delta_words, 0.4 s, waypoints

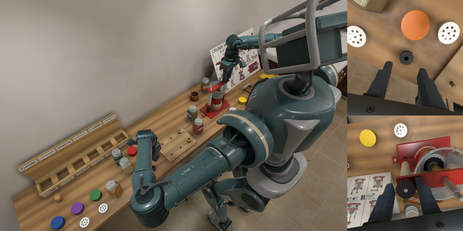R 266 702 871, 0 100 0, -71 0 -70, 35. L -137 837 430, 0 100 -1, 57 1 82, 41. Base. Camera 905, -3 76 65, 100 4 0

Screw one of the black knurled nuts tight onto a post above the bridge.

R right 0 ccw 1 close 19 L right 0 B500500500
